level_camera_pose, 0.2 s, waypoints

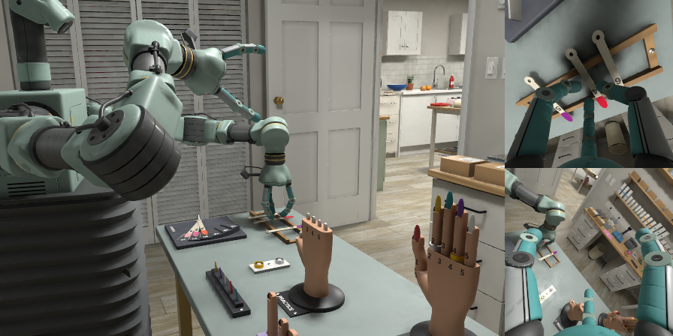R -22 23 914, 65 29 71, 76 -13 -64, 142, tips 0 -82 147, 71 41 147, -71 41 147. L 58 402 1213, 0 100 0, -37 0 93, 26, tips 0 21 147, 18 -11 147, -18 -10 147. Base. Camera 1201, -1 21 98, 100 3 0
R494506479565529571576487436142t500500500i500500500m500500500 L514600553500600500463500593026t500500500i500500500m500500500 B500500500

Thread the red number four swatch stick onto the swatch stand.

R494506479565529571576486436142 L514604553500600500463500593026t500501501
